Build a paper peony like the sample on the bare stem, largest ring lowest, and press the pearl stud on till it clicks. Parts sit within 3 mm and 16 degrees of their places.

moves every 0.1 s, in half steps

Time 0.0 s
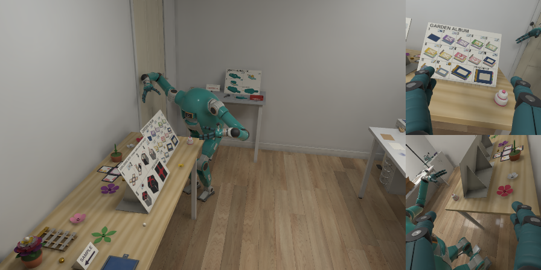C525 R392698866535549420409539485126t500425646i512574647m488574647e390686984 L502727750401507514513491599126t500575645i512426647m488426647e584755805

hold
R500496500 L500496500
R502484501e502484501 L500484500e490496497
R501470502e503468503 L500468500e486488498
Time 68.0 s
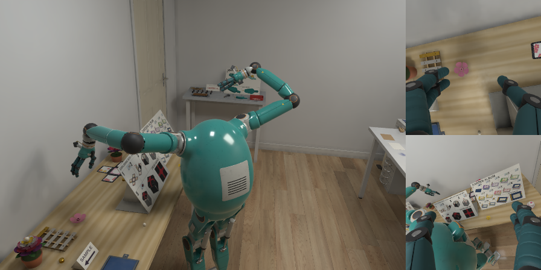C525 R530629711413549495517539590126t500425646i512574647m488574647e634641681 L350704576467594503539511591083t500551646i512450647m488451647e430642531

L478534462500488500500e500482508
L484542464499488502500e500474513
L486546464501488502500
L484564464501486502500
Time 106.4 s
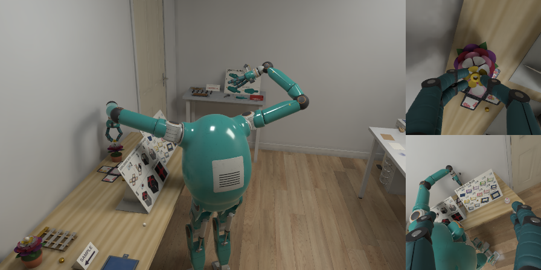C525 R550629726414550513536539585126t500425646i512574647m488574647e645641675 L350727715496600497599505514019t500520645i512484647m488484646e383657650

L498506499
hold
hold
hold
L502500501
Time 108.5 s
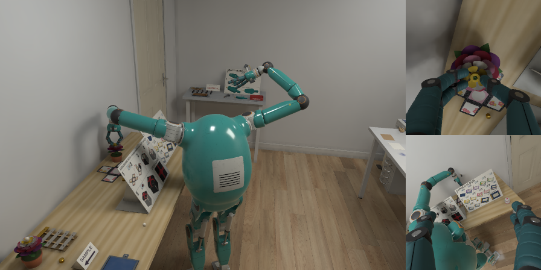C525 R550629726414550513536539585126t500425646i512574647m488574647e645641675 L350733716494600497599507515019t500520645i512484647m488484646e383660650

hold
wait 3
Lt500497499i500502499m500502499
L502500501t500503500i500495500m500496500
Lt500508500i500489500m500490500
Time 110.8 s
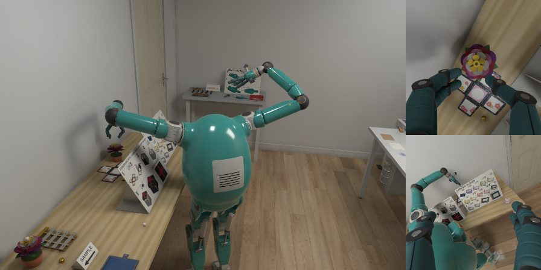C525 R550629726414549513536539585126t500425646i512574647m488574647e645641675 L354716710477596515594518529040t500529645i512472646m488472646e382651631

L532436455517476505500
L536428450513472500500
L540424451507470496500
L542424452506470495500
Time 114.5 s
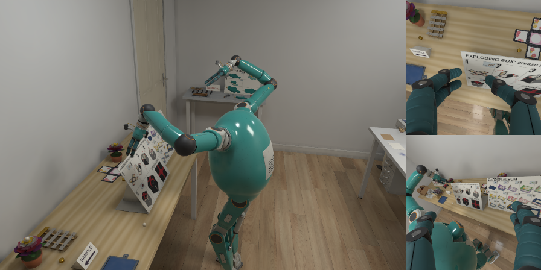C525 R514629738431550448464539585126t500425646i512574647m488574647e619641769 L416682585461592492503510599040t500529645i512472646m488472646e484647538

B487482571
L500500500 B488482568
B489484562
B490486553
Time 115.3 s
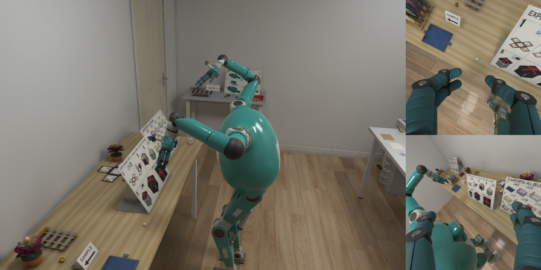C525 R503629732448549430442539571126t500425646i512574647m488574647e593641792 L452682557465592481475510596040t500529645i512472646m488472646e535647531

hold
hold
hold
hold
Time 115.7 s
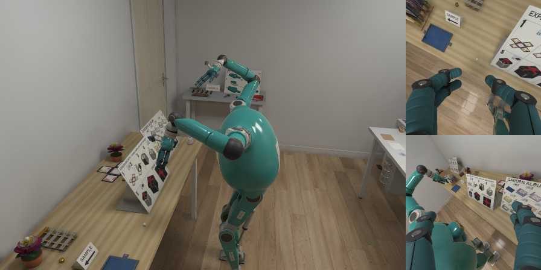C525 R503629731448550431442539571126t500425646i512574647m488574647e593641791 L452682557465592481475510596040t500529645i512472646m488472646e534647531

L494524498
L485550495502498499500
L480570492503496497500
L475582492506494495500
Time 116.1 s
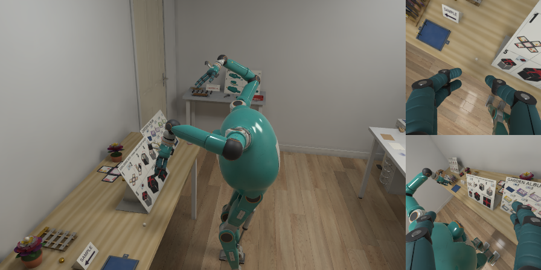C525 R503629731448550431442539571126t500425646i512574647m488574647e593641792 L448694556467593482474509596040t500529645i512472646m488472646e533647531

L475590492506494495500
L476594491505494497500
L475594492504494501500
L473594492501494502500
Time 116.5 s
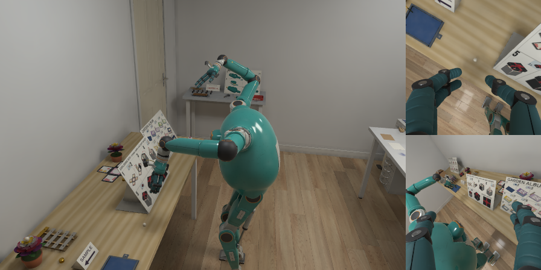C525 R503629731448550431442539572126t500425646i512574647m488574647e593641792 L442715554469594484469506595040t500529645i512472646m488472646e528649532

L473594492501494502500
L475592492503494505500
L475590492501494504500
L478588491501494504500
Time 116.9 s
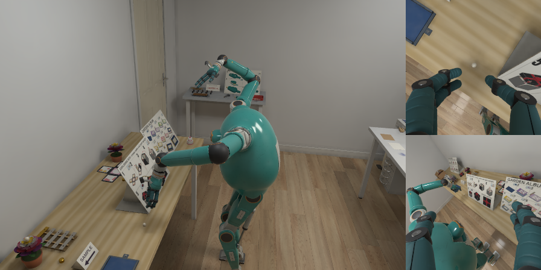C525 R503629731448550431442539572126t500425646i512574647m488574647e593641792 L437736552468593483465505593040t500529645i512472646m488472646e519653533

L479578494501496504500e464518510
L483564495501496504500e467514507
L487544496
L494538498
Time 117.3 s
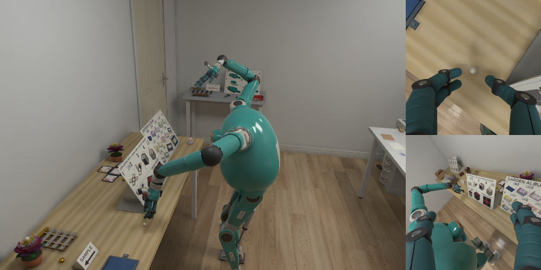C525 R503629731448550431442539571126t500425646i512574647m488574647e593641792 L433749551467593483462504593040t500529645i512472646m488472646e512657535

L494510498
hold
L500502500
hold
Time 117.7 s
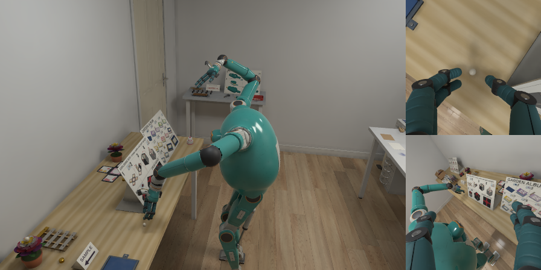C525 R503629731448550431442539571126t500425646i512574647m488574647e593641792 L433750551466593483463503593040t500529645i512472646m488472646e511658535

L498502499501500498500t500497500i500504500m500503500
L495506496504500493500t500496500i500505500m500504500
L491514495508500486500m500504500
L489522495511500478500t500501500i500500501m500499500
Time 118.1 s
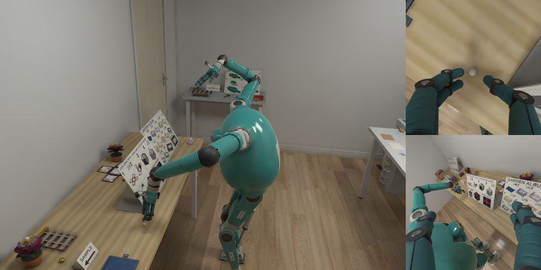C525 R503629731448550431442539571126t500425646i512574647m488574647e593641792 L432753550474596487463502593032t500526645i512477646m488475646e509659536

L489526497513500472500t500497500i500502500m500502500
L490524497513500472500t500498500i500501500
L492522498512500474500i500503499m500502500
L494522498511500478500i500501500m500502501
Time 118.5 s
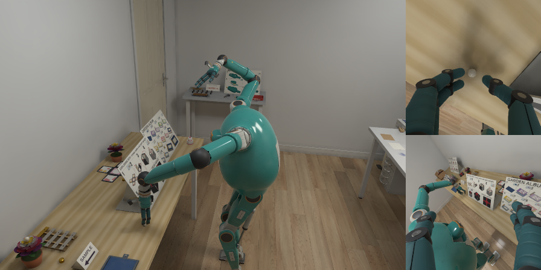C525 R503629731448550431442539572126t500425646i512574647m488574647e593641792 L430758550494600497463501593029t500524645i512478646m488476646e500664540

L496520501509500484500t500498500i500502500m500501500
L498520499505500491500t500501500i500499500m500499500
L500520500501500496500t500500501m500501500
L500512500i500499500
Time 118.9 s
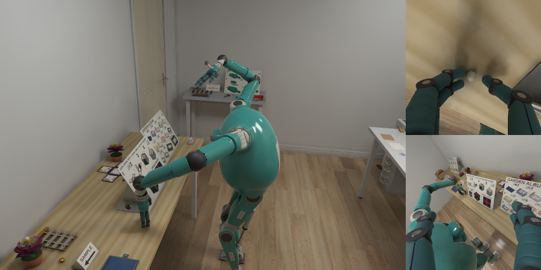C525 R503629731448550431442539571126t500425646i512574647m488574647e593641792 L430762550500600500463500593029t500524645i512477646m488477647e495668543

Lm500501500
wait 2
L501502498
L499506498
L499508498
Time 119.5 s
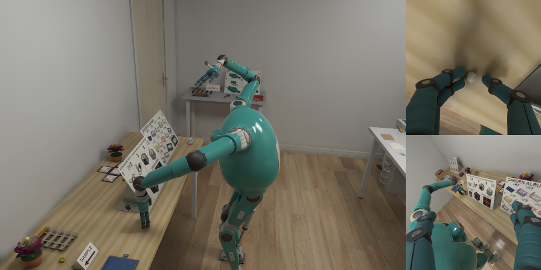C525 R503629731448550431442539571126t500425646i512574647m488574647e593641792 L430763549500600500463500593029t500524646i512477646m488478647e495669543

L500510500
L500500500
hold
hold
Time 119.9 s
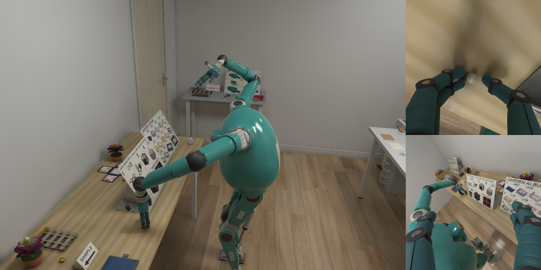C525 R503629731448550431442539571126t500425646i512574647m488574647e593641792 L430763550500600500463500593029t500523646i512477646m488478646e495669543

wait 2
Lt500501499
Lt500495499i500504500m500504500
L498500501t500495500i500505500m500505500
hold
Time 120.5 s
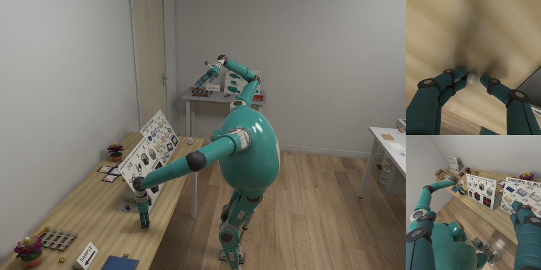C525 R503629731448550431442539571126t500425646i512574647m488574647e593641792 L429763550500600500463500593022t500520645i512481646m488481646e495669544

L498500499t500496500i500505500m500505500
L498500499t500495500i500505500m500505500
Lt500495500i500505500m500505500
Lt500495500i500505500m500505500
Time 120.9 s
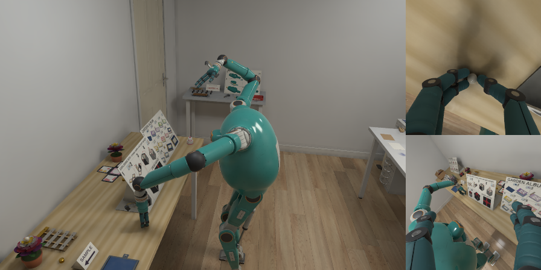C525 R503629731448550431442539571126t500425646i512574647m488574647e593641792 L429763550500600500463500593011t500515645i512486646m488486647e495669544

Lt500495500i500505500m500505500
Lt500499500i500505500m500501500
Lt500501500i500505500
Lt500498499i500501500m500502499
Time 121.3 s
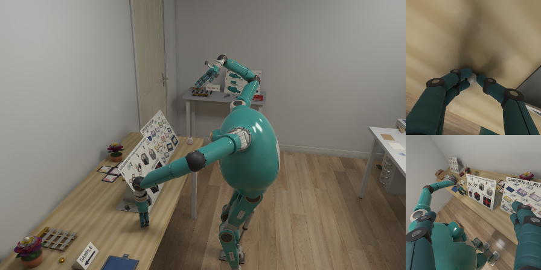C525 R503629731448550431442539571126t500425646i512574647m488574647e593641792 L429763550500600500463500593009t500514646i512490647m488487647e495669544

Lt500494498i500501499m500505499
Lt500491497i500503498m500507498
Lm500506498
Li500504498
hold
Lm500506497
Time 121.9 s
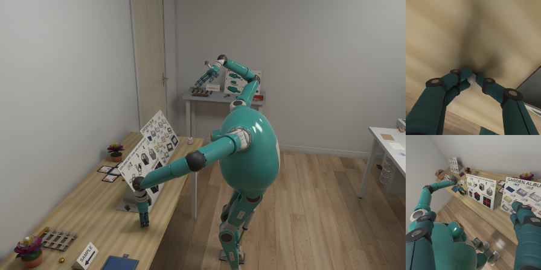C525 R503629731448550431442539571126t500425646i512574647m488574647e593641792 L429763550500600500463500593006t500512646i512490646m488488647e495669544

hold
Li500504499m500507498
Lm500507498
L500496500t500492497
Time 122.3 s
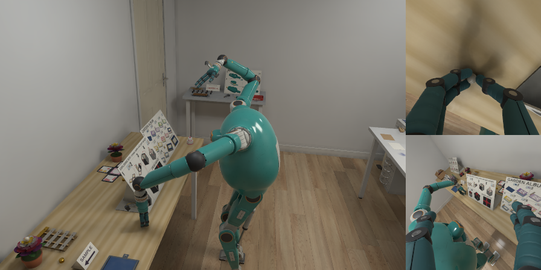C525 R503629731448550431442539571126t500425646i512574647m488574647e593641792 L429763550500600500463500593006t500512646i512490646m488488647e495669544

L500474500499500504500i500505498
L499450502498500508500
L501434504493500517500m500508497
L500426508488500526500
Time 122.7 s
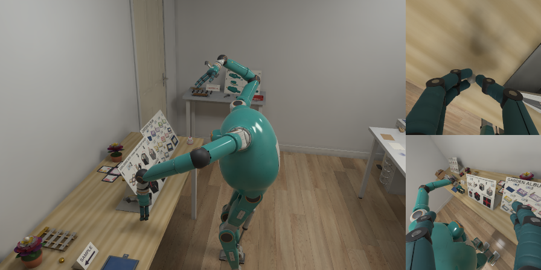C525 R503629731448550431442539571126t500425646i512574647m488574647e593641792 L429752550490599495463501593006t500512646i512490646m488488647e500663541

L499418510487500529500
L498414512487500529500t500491496
L496408513490500520500
L494402513495500509500
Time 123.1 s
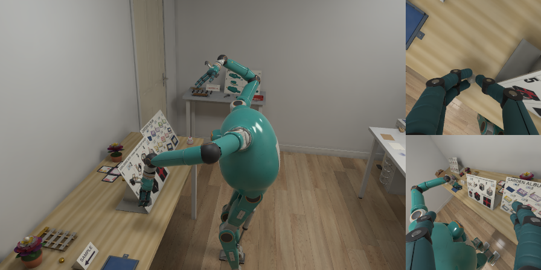C525 R503629731448549430442539571126t500425646i512574647m488574647e593641792 L428732553472595487463502593006t500512645i512490646m488488647e510655536

L492400512
L492400512
L490400512502502501500
L489400509501502502500
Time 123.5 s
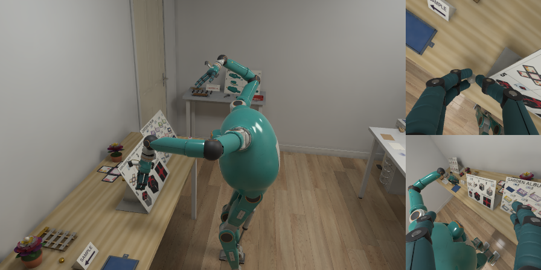C525 R503629731448550431442539571126t500425646i512574647m488574647e593641792 L426709555471595488463501593006t500512645i512490646m488488647e513650536

L489402509498500508500
L489406509496500513500e505480506
L489416507494500513500e505482504
L492430506494500513500e503484505
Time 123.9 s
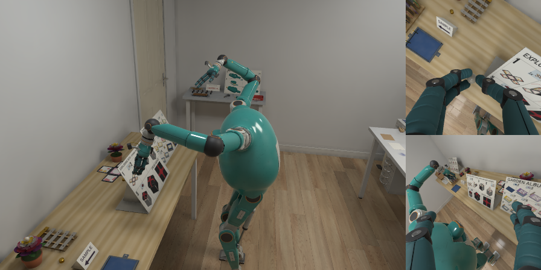C525 R503629731448549431442539571126t500425646i512574647m488574647e593641792 L423689557462591485463500593006t500512645i512490646m488488647e513647537

L492448506497500510500e501490502
L494466505498500506500
L498482501
L500494500498500501500
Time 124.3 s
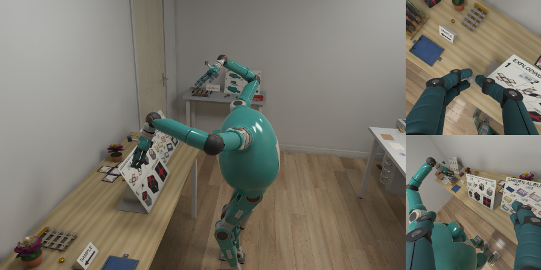C525 R503629731448550431442539571126t500425646i512574647m488574647e593641792 L423682558459590484463500593006t500512645i512490646m488488647e513645538

L500500500
hold
B501500499
B505497491
B512491475
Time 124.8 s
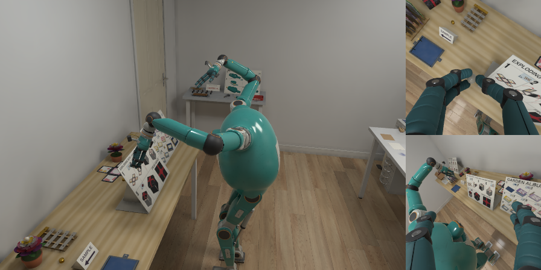C525 R503629732447550431443539572126t500425646i512574647m488574647e594641792 L421682559458589484464500593006t500512645i512490646m488488647e511645539

B520485458
B527480445
B531477438
B531476436
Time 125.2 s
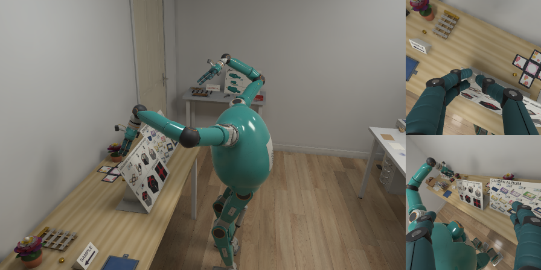C525 R505629751437550440455539580126t500425646i512574647m488574647e604641795 L397683593457590490479501598006t500512645i512490646m488488647e483645558

B529478440
B525482449
B518487462
L501500496502500501500 B510492478
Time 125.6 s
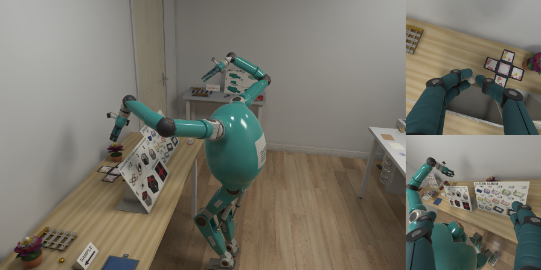C525 R509629770428549451468540586126t500425646i512574647m488574647e614641797 L377682631456590497495501600006t500512645i512490646m488488647e457645582

B505497490
B508498486
B517495470
B527492453
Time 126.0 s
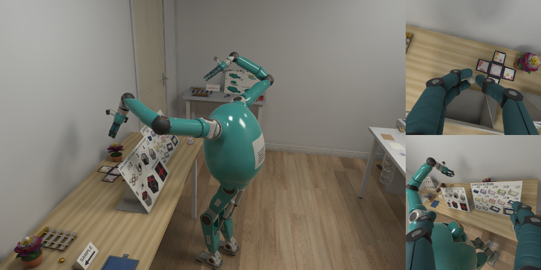C525 R513628773425549455473539588126t500425646i512574647m488574647e618641796 L372682642455589501501499600006t500512645i512490646m488488647e449645591

B534489442
B537487436
B536487437
B533489442
